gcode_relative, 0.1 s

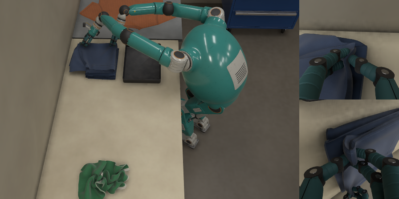R 607 206 63, 1 62 -78, -48 69 54, 1, tips 0 -7 144, 12 15 144, -12 7 149. L 772 316 63, 34 64 -69, 68 -67 -30, 1, tips 0 7 144, 12 -6 149, -12 -16 143. Base. Camera -517 1363 1651, 34 -47 -81, -82 -58 0

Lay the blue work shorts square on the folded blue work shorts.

T1 G91 G1 X0.6 Y-0.4 Z0.3 A0.0 B0.0 C0.0 S0.0
T2 G91 G1 X0.9 Y-0.4 Z-0.4 A0.0 B-0.2 C-0.2 S0.0
